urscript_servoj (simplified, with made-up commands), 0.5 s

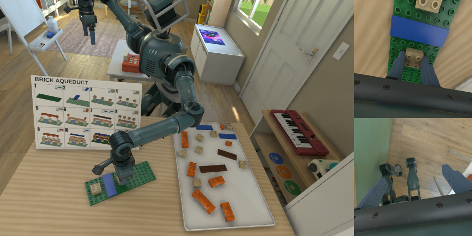R joints 148 47 -116 108 -49 98 -125, 358 -212 1075, 0 0 -100, 0 -100 0, 110. L joints 88 66 -89 68 -90 89 -4, 494 511 827, 0 -1 -100, -10 -100 1, 30. Torso joints 268. Base. Camera 645 894 1526, -52 -54 -66, -80 57 17
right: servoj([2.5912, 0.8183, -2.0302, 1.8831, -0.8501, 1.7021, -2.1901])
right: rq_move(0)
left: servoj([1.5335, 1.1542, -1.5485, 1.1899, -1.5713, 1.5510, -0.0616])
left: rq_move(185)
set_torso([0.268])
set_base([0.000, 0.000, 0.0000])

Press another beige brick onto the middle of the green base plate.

right: servoj([2.5928, 0.8196, -2.0294, 1.8817, -0.8489, 1.7049, -2.1910])
left: servoj([1.5352, 1.1557, -1.5435, 1.1866, -1.5646, 1.5607, -0.0664])
left: rq_move(157)
set_torso([0.267])
set_base([0.000, 0.000, 0.0003])
